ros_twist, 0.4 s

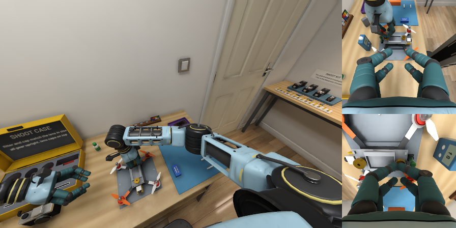R 453 12 887, -1 -12 -99, 100 0 -1, 0, tips 19 -9 131, 19 4 129, -19 10 131, -19 -11 131. L 393 193 989, -1 -79 -62, -100 2 0, 26, tips 19 21 131, 19 -21 131, -19 -21 131, -19 21 131. Base. Camera 126 -33 1456, 68 -32 -66, -42 -91 0

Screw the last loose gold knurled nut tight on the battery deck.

right_twist: {linear: {x: -0.027, y: 0.022, z: 0.000}, angular: {x: 0.01, y: 0.01, z: -2.17}}
right_gripper: {position: 0.018}
right_thumb: {thumb_x: 0.000, thumb_y: -0.005, thumb_z: 0.001}
right_index: {index_x: 0.000, index_y: 0.015, index_z: 0.000}
right_middle: {middle_x: 0.000, middle_y: 0.000, middle_z: 0.000}
right_ring: {ring_x: 0.000, ring_y: 0.000, ring_z: 0.000}
left_twist: {linear: {x: 0.000, y: 0.000, z: 0.000}, angular: {x: 0.00, y: 0.00, z: 0.00}}
left_gripper: {position: 0.025}
left_thumb: {thumb_x: 0.000, thumb_y: 0.000, thumb_z: 0.000}
left_index: {index_x: 0.000, index_y: 0.000, index_z: 0.000}
left_middle: {middle_x: 0.000, middle_y: 0.000, middle_z: 0.000}
left_ring: {ring_x: 0.000, ring_y: 0.000, ring_z: 0.000}
cmd_vel: {linear: {x: 0.000, y: 0.000}, angular: {z: 0.000}}
